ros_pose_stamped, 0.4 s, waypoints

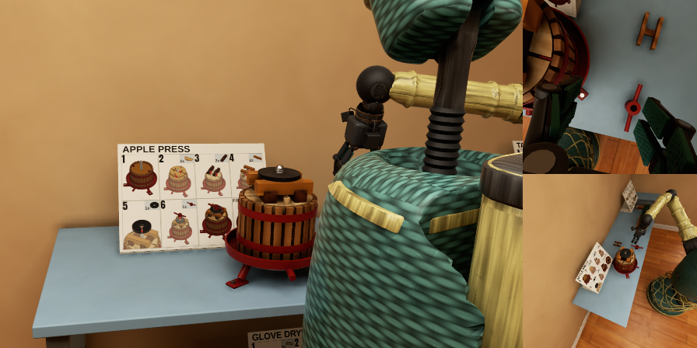R 540 -331 261, 24 -8 -97, -33 -94 0, 74. Camera -386 574 591, 80 -54 -26, -55 -83 5
pose: {position: {x: 0.5403, y: -0.3313, z: 0.2610}, orientation: {x: 0.977, y: -0.168, z: 0.126, w: 0.021}}
gripper: {position: 0.0740}

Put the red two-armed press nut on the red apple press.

pose: {position: {x: 0.4990, y: -0.3984, z: 0.1348}, orientation: {x: 0.985, y: -0.171, z: 0.022, w: 0.008}}
